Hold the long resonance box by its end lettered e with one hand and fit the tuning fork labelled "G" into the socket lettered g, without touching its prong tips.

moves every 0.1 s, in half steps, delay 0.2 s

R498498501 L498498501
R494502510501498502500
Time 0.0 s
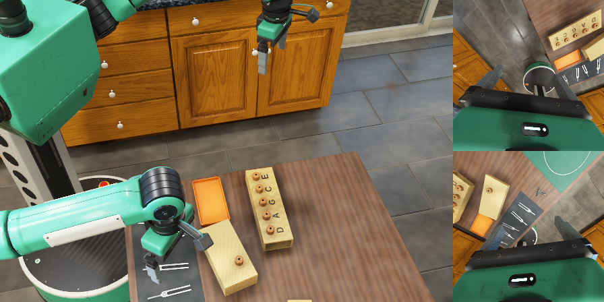C548 R473711372500600499453499412110e381669356 L530691506500600500454500411110e487648588

R486510525503494505494
R478522545506490511500
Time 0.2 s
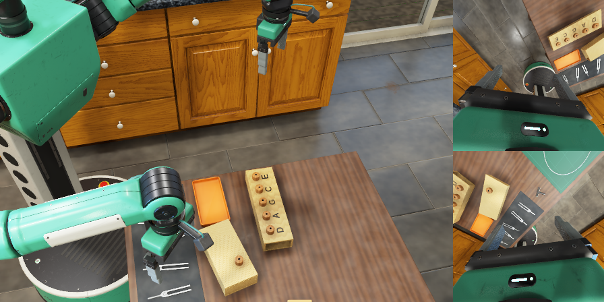C548 R473711372500600499454499411110e381669356 L530691506499600500454500411110e487648588

R472530564508488516483
R465536577508486520500
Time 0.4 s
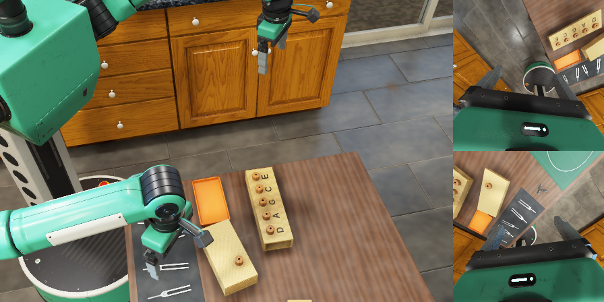C548 R472713375497600501456499410104e382669356 L530691506499600500454500411110e487648588

R461542586509482522487
R460544588509482522500 L496498502
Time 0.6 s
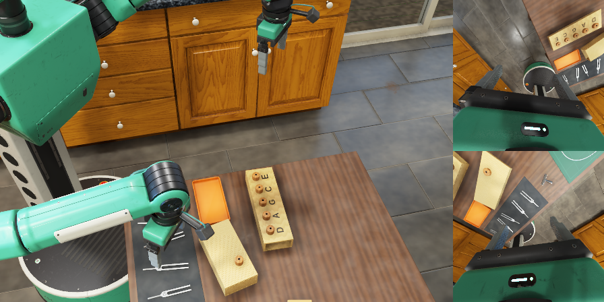C548 R468717383490599504461499408091e383671356 L530691506499600500454500411110e487648588

R458544589507482523487e538518516
R460542588507482523500e542516521
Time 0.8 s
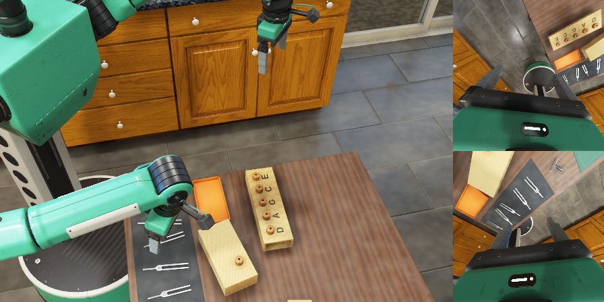C548 R464722393481598506468499405078e386673357 L530691506499600500454500411110e487648588

R460542588507482523487
R461546586506482524500e550522528
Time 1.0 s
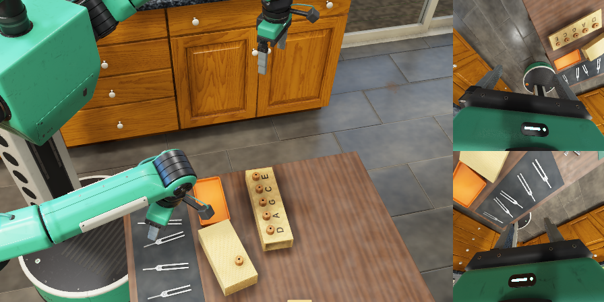C548 R460727403472596507474499403065e389675358 L530691506500600500454500411110e487648588

R464550582506482524488e554504535
R467560576504482525500e556512539
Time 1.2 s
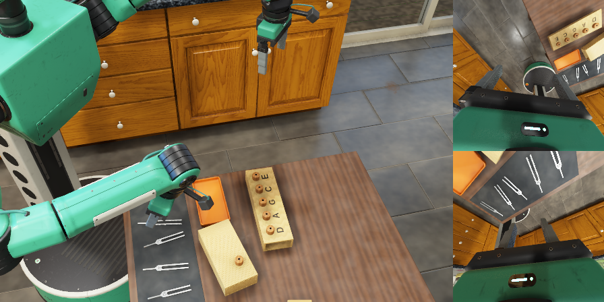C548 R456732413463593507481499402052e394677361 L530691506499600500454500411110e487648588

R471568567503482523495e556540539
R477578552503484523500e555552541
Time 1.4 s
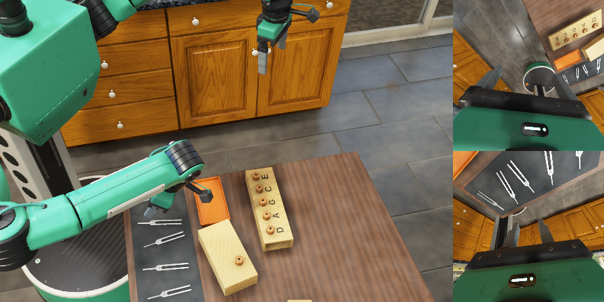C548 R452739422454589505488500401040e399677364 L530691506499600500454500411110e487648588

R482588539501484524500
R488588524500486518500
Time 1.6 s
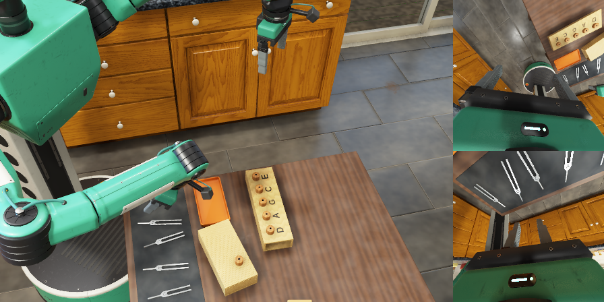C548 R449747429446584502495500400035e406681369 L530691506499600500454500411110e487648588

R493582513500492509500
R496564505502496504500
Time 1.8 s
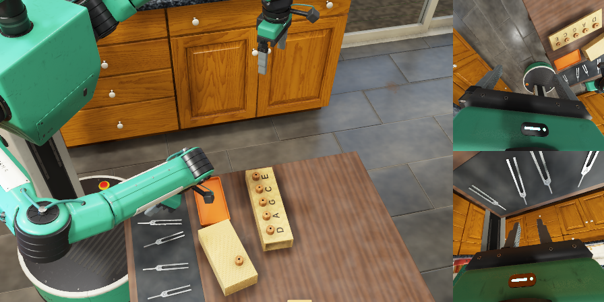C548 R448757433438578499501500400035e411688373 L530691506499600500454500411110e487648588

R496546500
R497526499
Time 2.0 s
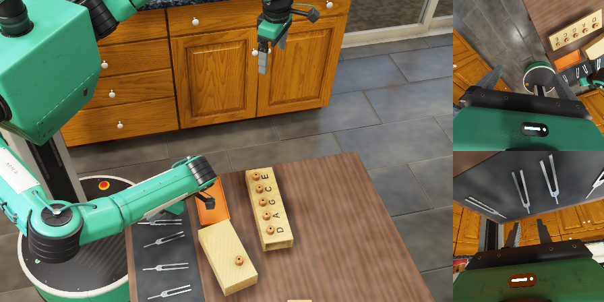C548 R447766433436577497504500400035e414694376 L530691506499600500454500411110e487648588

R497510499 L497498499
hold
